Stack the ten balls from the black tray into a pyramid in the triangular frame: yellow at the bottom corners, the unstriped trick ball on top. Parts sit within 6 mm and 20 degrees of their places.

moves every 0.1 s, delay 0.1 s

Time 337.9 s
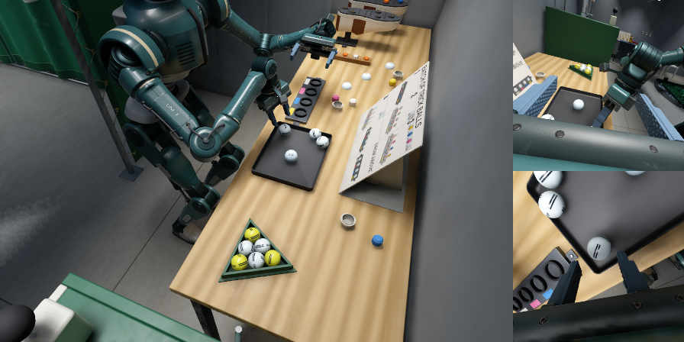C548 R521679471531595505426527439051e462652412 L541635492461507408408496539110e508666580

hold
R503510500
R507520500
R508525500
R508524501
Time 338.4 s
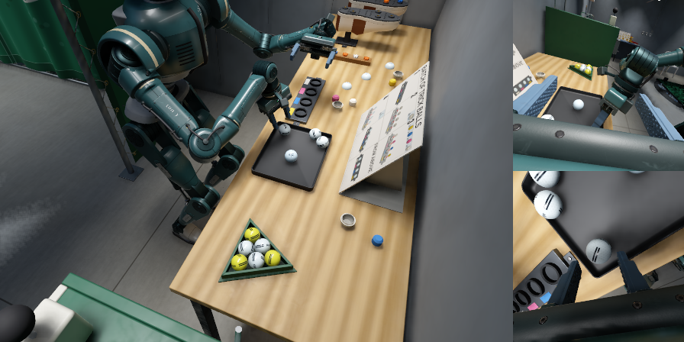C548 R522683471531595505426527439051e461654412 L541635492461507408408496539110e508666580

R506519501
R504514501
R502507501
hold
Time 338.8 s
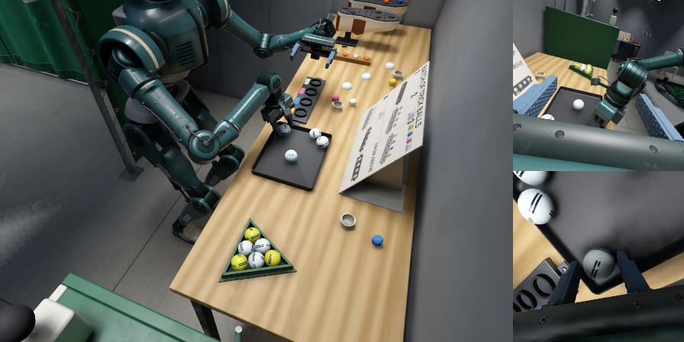C548 R525692471531595505426527439051e460657414 L541635492461507408408496539110e508666580

R500500500
R500500499500500500486
hold
R500500500
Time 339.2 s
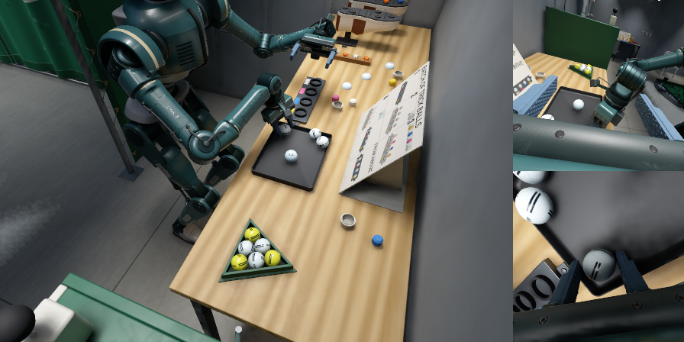C548 R525692471531595505426527439045e460657414 L541635492461507408408496539110e508666580

hold
hold
hold
R500485499
R499470497
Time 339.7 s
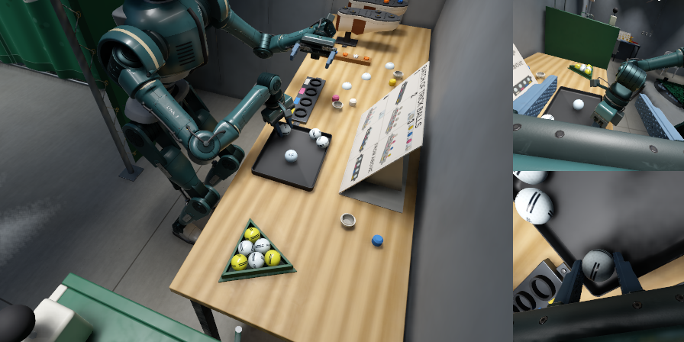C548 R525692471531595505426527439041e460657414 L541635492461507408408496539110e508666580

R498460489499500500500
R495458478498499500500
R492464466496498501500
R490474456494498501500e489473469
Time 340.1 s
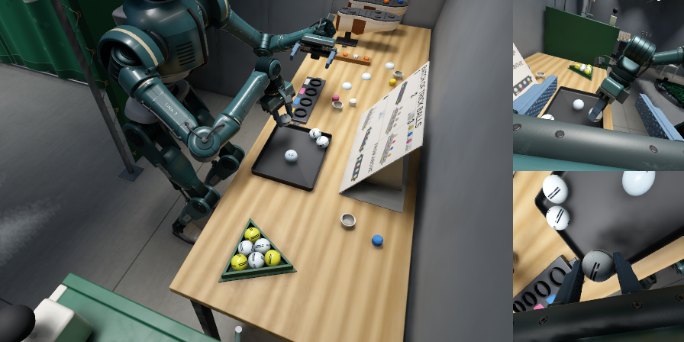C548 R523674465531595503427526437041e462650410 L541635492461507408408496539110e508666580

R489483450494498501500e480474464
R488491448494498501500
R487497447493498501500
R488499447493498500500
